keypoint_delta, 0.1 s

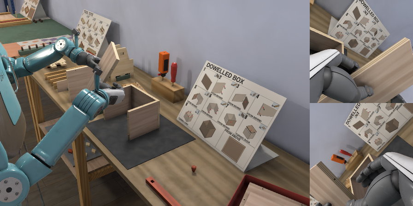R -155 444 950, -36 -1 93, 81 50 31, 39, tips 15 20 125, 21 74 126, 4 74 126. L -200 443 1070, 36 0 -93, -81 -50 -31, 6, tips 19 -38 124, 24 -58 125, 4 -59 124. Base. Camera 739, 1 48 88, 100 -1 0

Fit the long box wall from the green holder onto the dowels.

R494504503502493501509497503t500500500i500500500 L500500500504502502495497498t501469485i496522490m500510496
